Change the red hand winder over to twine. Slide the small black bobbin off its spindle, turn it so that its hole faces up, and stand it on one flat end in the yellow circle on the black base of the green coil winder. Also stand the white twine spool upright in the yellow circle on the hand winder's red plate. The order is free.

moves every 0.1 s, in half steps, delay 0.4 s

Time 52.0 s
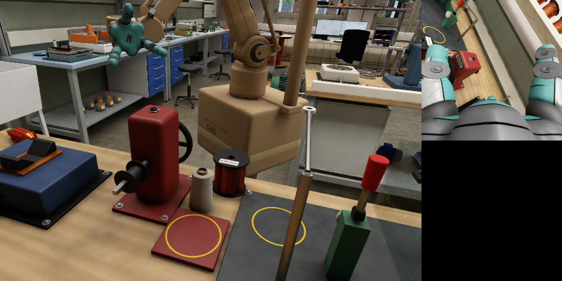C527 R452520436547507412419464454133t500420620i570540620m430540620e503453509

hold
R511506494504502500500t500504500i497498500m503498500
R527514483509508500500t500507500i494496500m506496500
R549526469517514498500t500510500i491495500m509495500
R566534457523518497500t500511499i491495499m509495499
R574540453528520496500t500511499i491495499m509495499
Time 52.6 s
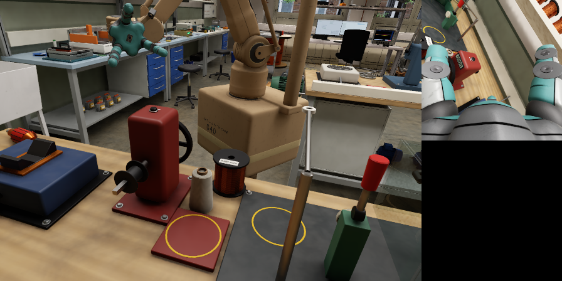C527 R452521436547507412419464454133t500420620i569540620m431540620e503453509

R574540453529522495500t500511499i491495499m509495499
R571538455532524496500t500511500i491495500m509495500
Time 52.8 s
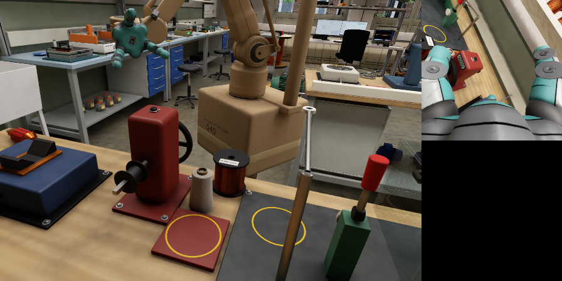C527 R455523433544511411417466456129t500425620i565537620m435537620e505453509

R567534456532524496500t500511500i490494500m510494500
R563530461531524499500t500506500i495497500m505497500
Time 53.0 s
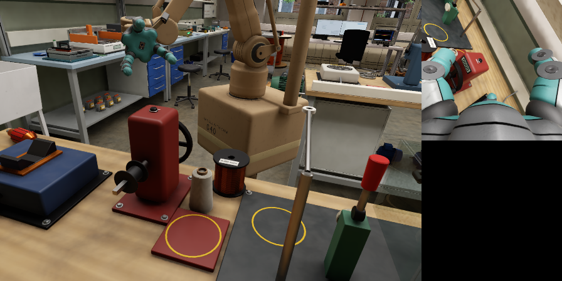C527 R462527428538518409414471458116t500432620i559534620m441534620e510450509

R558528464531524499500t500505500i496497500m504497500
R553524467531524499500i497498500m503498500
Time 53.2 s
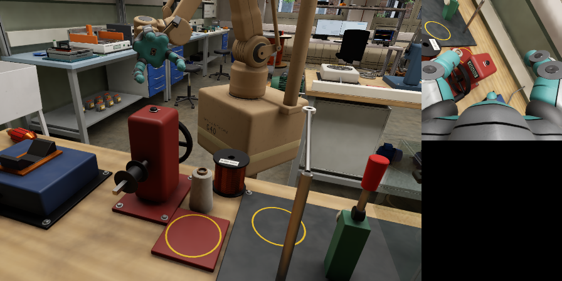C527 R470531423531527409410477463104t500438619i554531619m446531619e516448508

R547520470531524499500t500508499i490494499m510494499
R542518473531524499500t500501500i499500500m501500500
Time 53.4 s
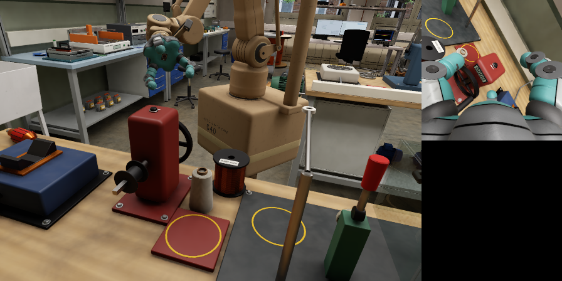C527 R477535419524537410407482468092t500444619i549528620m451528620e523446509

R538514477532524501500i501500500m499500500
R533512477530524502500
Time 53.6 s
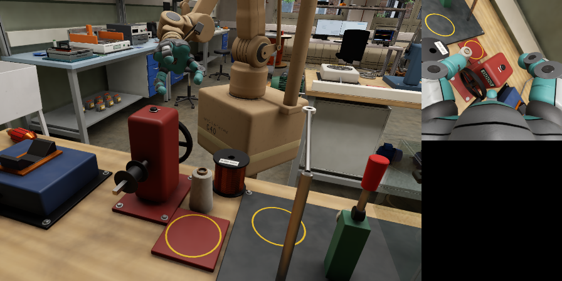C527 R483538415516547413404486474088t500446619i548527620m452527620e529445511

R531512477530524500500i501501500m499501500
R528514476530524500500
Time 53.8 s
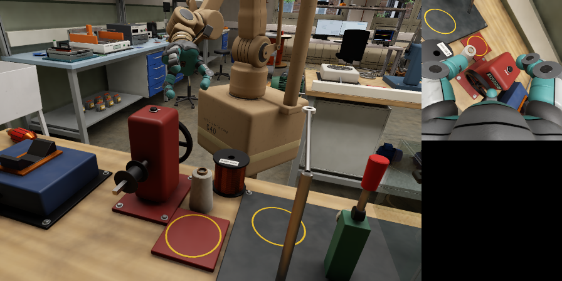C527 R487540412509557418402489481079t500450619i543525619m457525619e534444513

R525516475530524500500
R524518473530526497500
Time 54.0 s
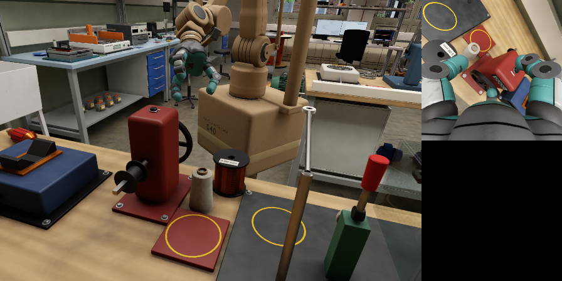C527 R491541409502566425401490489082t500449619i545526619m455526619e538443515

R524522469530526497500
R521528463529526495500
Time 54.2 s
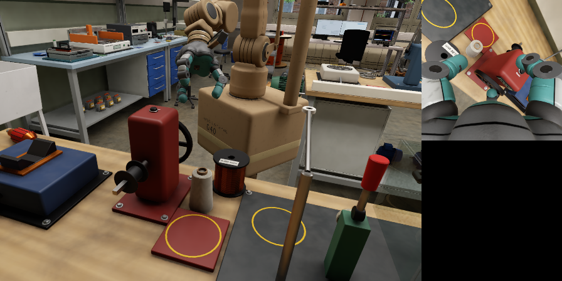C527 R494543407496573432401491496083t500448619i545526619m455526619e539443516

R517532461527526495500
R515538456526528493500
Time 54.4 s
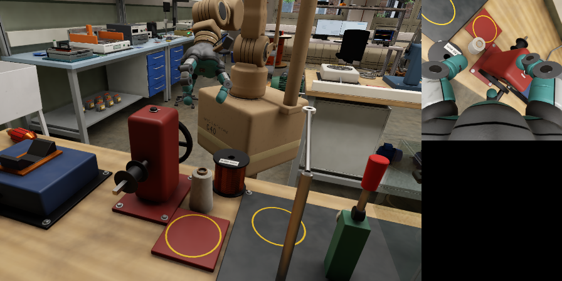C527 R497545404490580441400491504083t500448619i545526619m455526619e539443515

R510544451527528490500
R507554446524528489500
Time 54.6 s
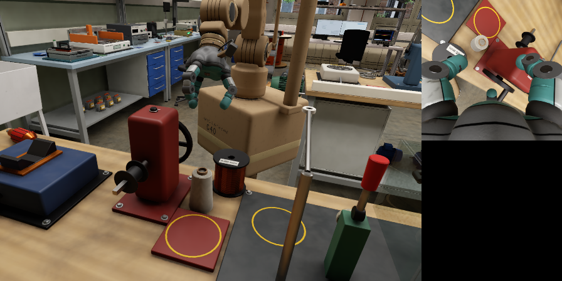C527 R499547401486586451401491512084t500448619i545526619m455526619e538444511

R504564445522526490500
R502566458517520493500
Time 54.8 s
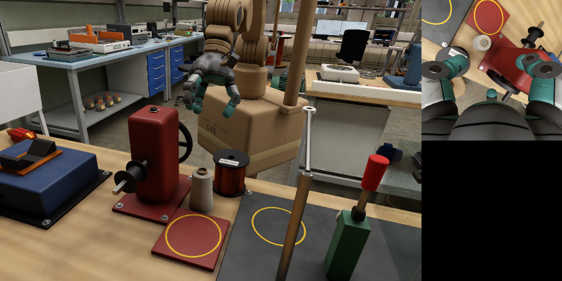C527 R501551397484591461403491521084t500448619i545526619m455526619e537445504

R500558475511512494500
R500540491
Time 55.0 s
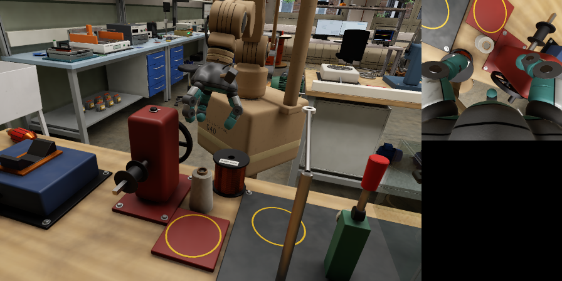C527 R502556392484594471405493530084t500448619i545526619m455526619e535448494

hold
hold
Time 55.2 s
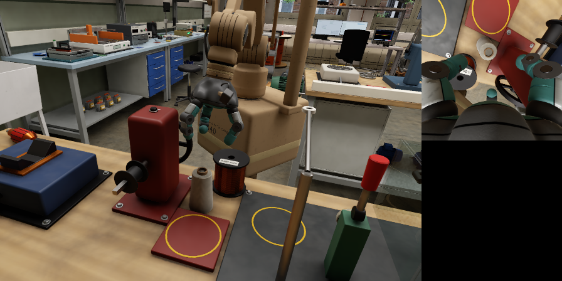C527 R502563386484597480408493538084t500448619i545526619m455526619e533452484

hold
hold
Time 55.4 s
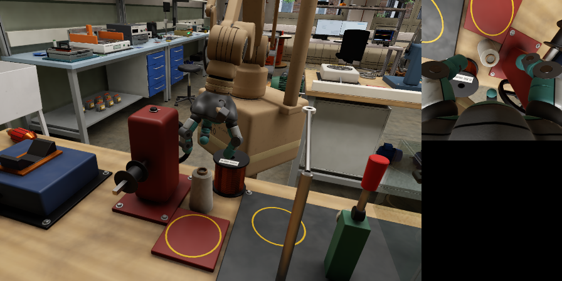C527 R502569384485597483409493541084t500448619i545526619m455526619e531456476

R497520499t500502500i498499500m502499500
R496542500t500505500i496498500m504498500
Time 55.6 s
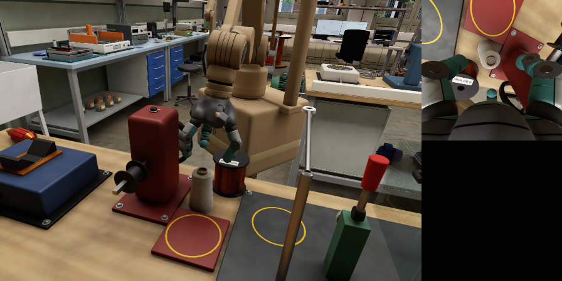C527 R502570384485597483409493541084t500448619i545526619m455526619e531458475

R495558498
R495560498t500505500i496498500m504498500
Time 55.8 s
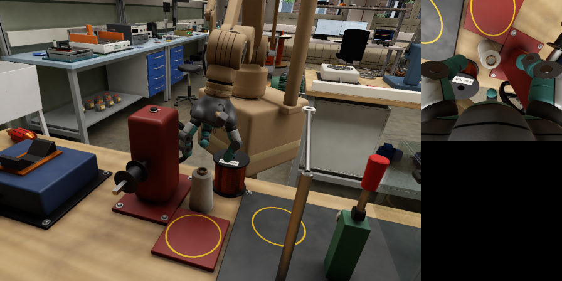C527 R502570384485597483409493541084t500448619i545526619m455526619e531457475

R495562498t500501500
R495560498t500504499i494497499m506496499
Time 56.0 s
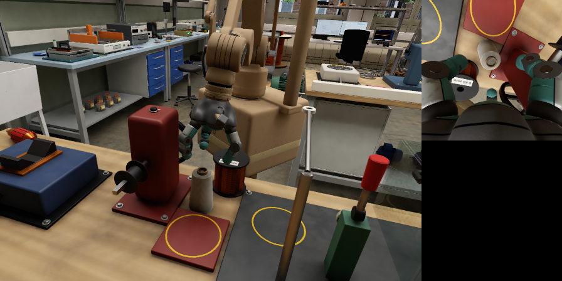C527 R502573384485597483409493541082t500449619i545526619m455526619e531458474

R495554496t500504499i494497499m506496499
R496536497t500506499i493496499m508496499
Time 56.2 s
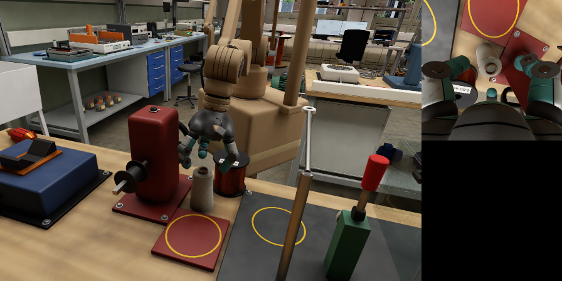C527 R501579384485597483409493541077t500452619i543525619m457525619e530461470

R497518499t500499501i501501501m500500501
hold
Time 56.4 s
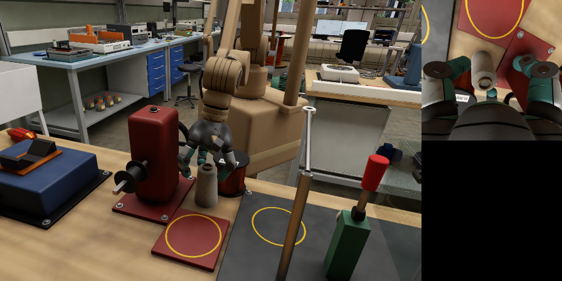C527 R501585384485597483409493541074t500453619i541524619m459524619e528464466

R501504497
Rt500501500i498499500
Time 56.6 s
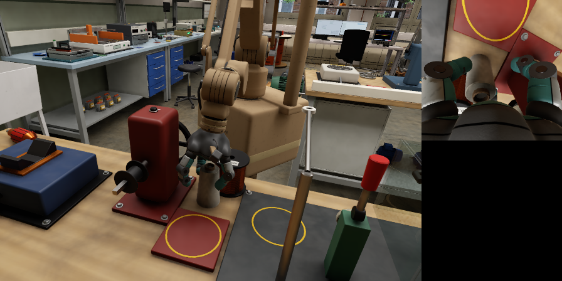C527 R500590383485598484409493541067t500456619i538522619m461522618e527467463

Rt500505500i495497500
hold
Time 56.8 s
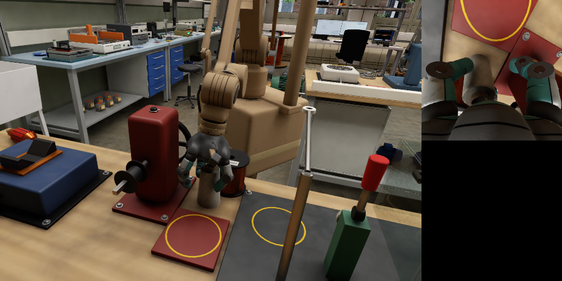C527 R500592383485598484409493541065t500457619i537521619m462522618e527469461

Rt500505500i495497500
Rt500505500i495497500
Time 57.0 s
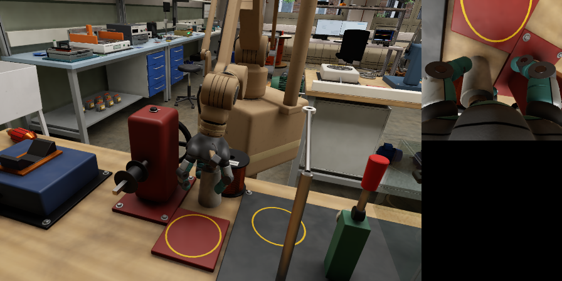C527 R500592383485598484409493541069t500455620i539522620m461523619e527469461

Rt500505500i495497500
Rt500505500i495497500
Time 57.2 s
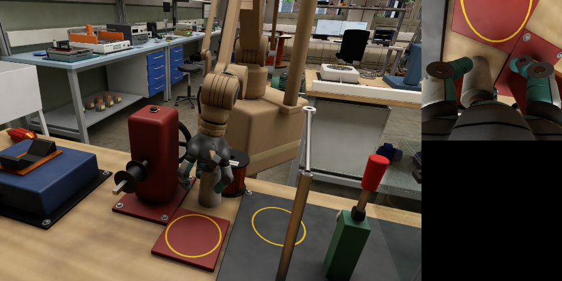C527 R500592383485598483409493541065t500458620i536521620m461523619e527469461

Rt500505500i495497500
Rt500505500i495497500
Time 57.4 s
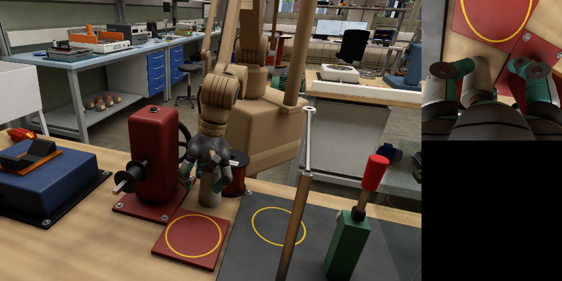C527 R500592383485598483409493541062t500460620i534519620m461523619e527469461

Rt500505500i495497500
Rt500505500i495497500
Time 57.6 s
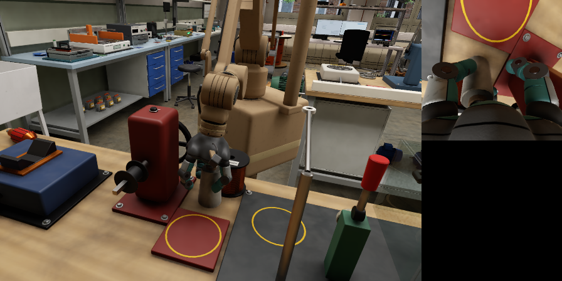C527 R500592383485598483409493541058t500463620i531518620m461523619e527469461

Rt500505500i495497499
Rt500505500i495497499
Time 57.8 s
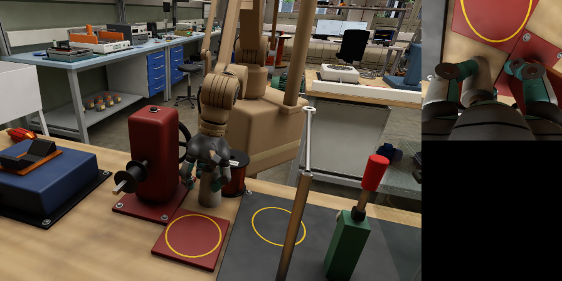C527 R500592383485598483409493541054t500466620i528516620m461523619e527469461

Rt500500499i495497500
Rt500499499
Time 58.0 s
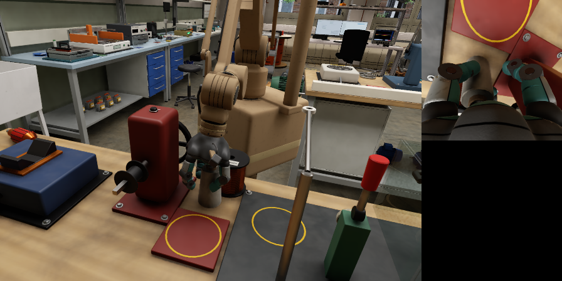C527 R500592383485598483409493541050t500469620i526515620m461523619e527469461

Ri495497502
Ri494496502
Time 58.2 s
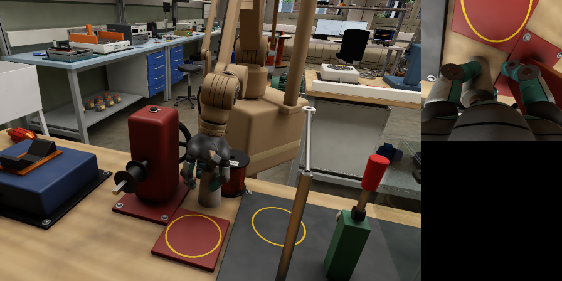C527 R500592383485598483409493541047t500471620i523513620m461523619e527469461

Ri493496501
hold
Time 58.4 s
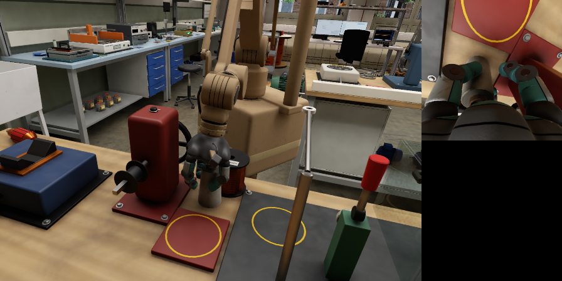C527 R500592383485598483409493541045t500471620i521512620m460523619e527469461

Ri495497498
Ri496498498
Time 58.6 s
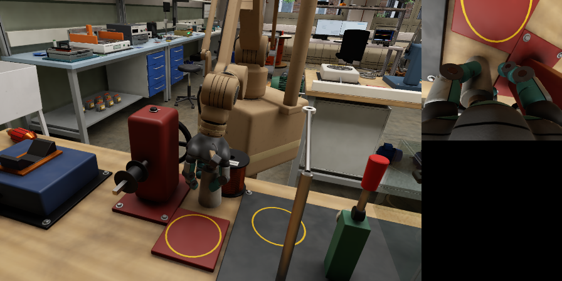C527 R500592383485598483409493541044t500470619i519511621m460523619e527469461

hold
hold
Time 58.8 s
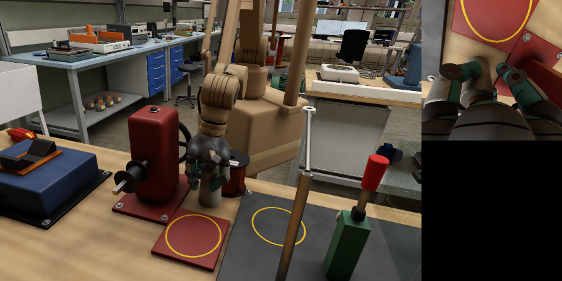C527 R500592383485597483409493541042t500470619i516509623m460523619e527469461

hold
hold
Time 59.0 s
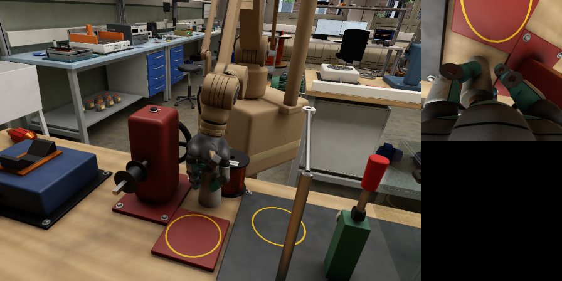C527 R500592383485597483409493541039t500470619i513507621m460523619e527469461

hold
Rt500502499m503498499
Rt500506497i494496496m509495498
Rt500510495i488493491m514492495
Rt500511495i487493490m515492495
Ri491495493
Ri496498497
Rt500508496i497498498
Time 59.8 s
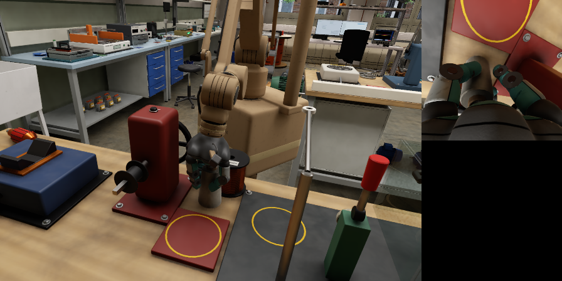C527 R500592383485597483409493541037t500471619i511506621m462522619e527469461

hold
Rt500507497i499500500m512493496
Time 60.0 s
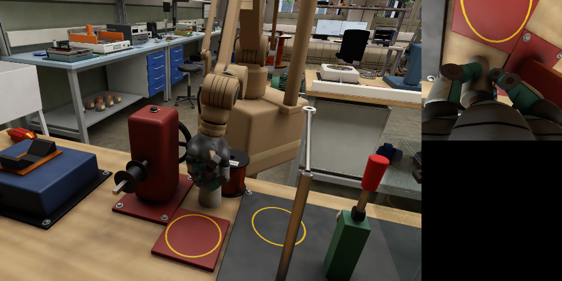C527 R500592383485597483409493541029t500473618i503502615m463522619e527469461

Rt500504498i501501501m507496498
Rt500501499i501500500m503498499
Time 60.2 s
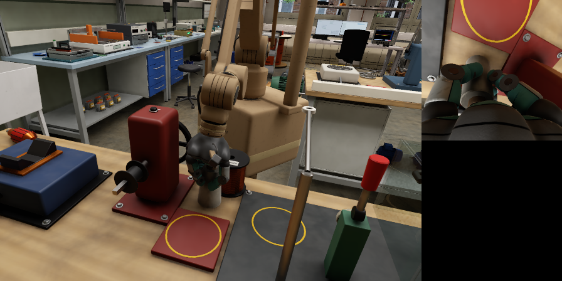C527 R500592383485597483409493541028t500473618i503501615m463522619e527469461

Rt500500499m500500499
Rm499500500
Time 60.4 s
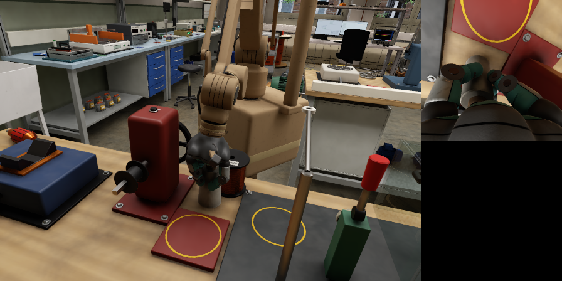C527 R500592383485597483409493541028t500473618i502501615m463522619e527469461

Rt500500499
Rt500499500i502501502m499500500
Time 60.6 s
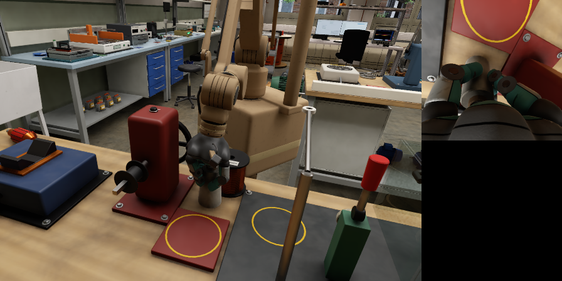C527 R500592383485597483409493541029t500472619i503502616m462522619e527469461

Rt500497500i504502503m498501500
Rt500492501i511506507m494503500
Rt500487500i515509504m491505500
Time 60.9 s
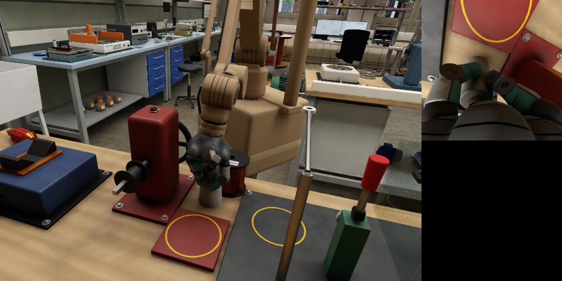C527 R500592383485597483409493541030t500471618i502501614m461523619e527469461

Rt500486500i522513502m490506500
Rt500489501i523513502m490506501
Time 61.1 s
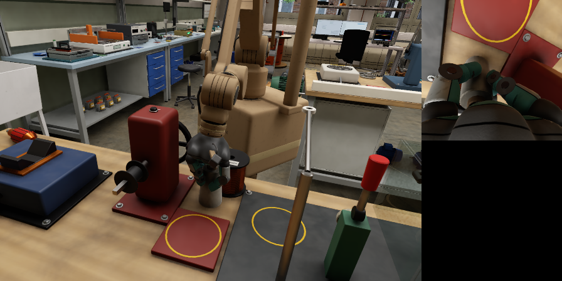C527 R500592383485597483409493541031t500470618i502501615m461523619e527469461

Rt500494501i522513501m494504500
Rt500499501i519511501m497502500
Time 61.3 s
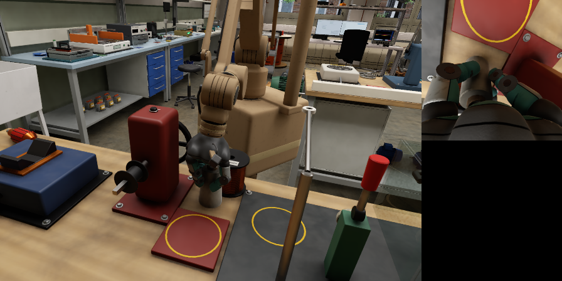C527 R500592383485597483409493541039t500466619i507504618m458524619e527469461

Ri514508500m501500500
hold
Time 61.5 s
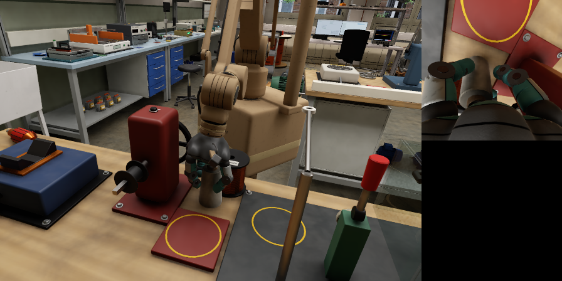C527 R500592383485597483409493541056t500458619i516509619m452527619e527469461

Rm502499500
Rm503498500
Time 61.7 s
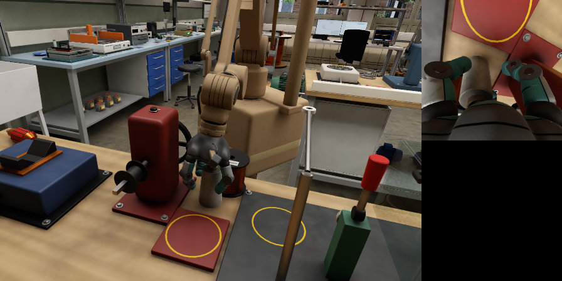C527 R500592383485597483409493541071t500454620i528516620m448530620e527469461

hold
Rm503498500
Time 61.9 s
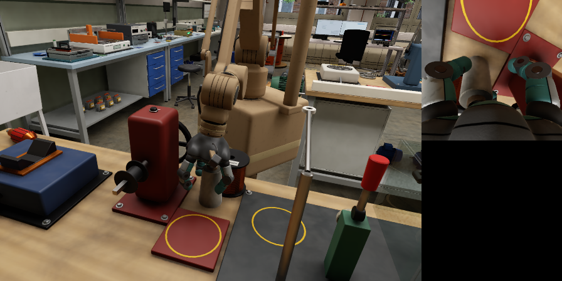C527 R500592383485597483409493541077t500455620i536521620m448530620e527469461

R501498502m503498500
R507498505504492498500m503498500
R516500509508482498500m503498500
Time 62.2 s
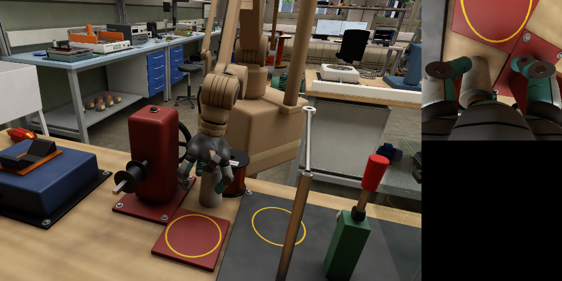C527 R500592383485597483409493541078t500455620i539523620m450529620e527469461

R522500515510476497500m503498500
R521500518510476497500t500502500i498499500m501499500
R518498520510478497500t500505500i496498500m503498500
